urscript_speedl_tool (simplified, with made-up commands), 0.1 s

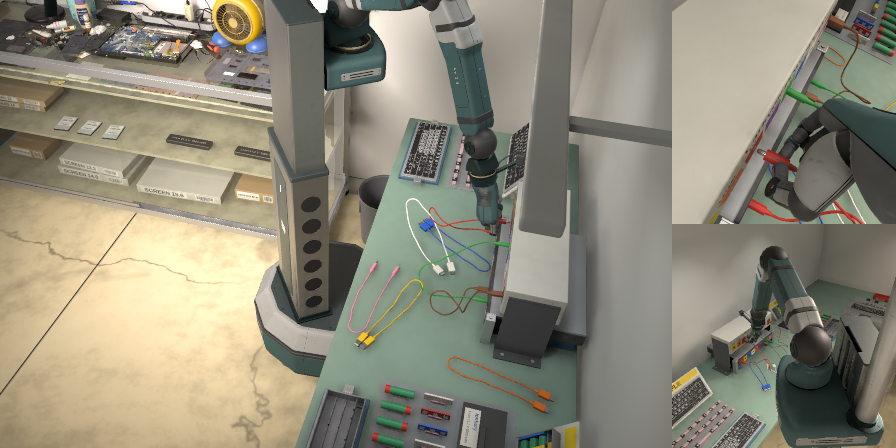R 414 1106 1162, 43 84 32, -25 45 -85, 0, tips 18 35 106, 19 55 108, 7 45 63. Base. Camera 1255, 0 69 72, 100 0 0

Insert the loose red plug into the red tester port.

speedl(in_tool([0.020, -0.001, 0.011, 0.00, 0.00, 0.00]), a=5)
rq_move(255)
set_thumb([0.000, 0.000, 0.000])
set_index([0.000, 0.000, 0.000])
set_middle([0.000, 0.000, 0.000])
set_base([0.000, 0.000, 0.00])
